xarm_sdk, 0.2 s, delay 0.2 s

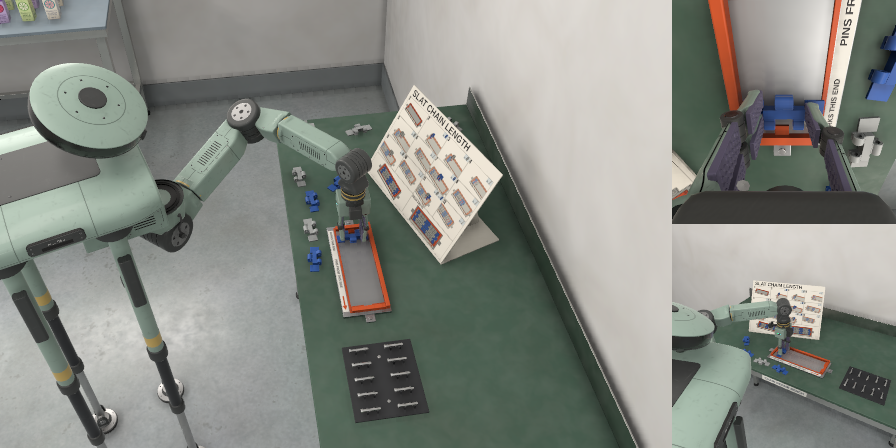R 684 -184 919, 0 0 -100, -95 31 0, 42. Base. Camera 70 -1339 2349, 30 61 -73, 90 -44 -1
arm.set_servo_cartesian([684.0, -183.6, 918.8, -179.9, 0.1, -108.0])
arm.set_gripper_position(297)
base.move(0.0, 0.0, 0.0)

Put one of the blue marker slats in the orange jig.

arm.set_servo_cartesian([688.5, -181.4, 914.5, -180.0, 0.0, -107.9])
arm.set_gripper_position(238)
base.move(0.0, 0.2, 0.0)
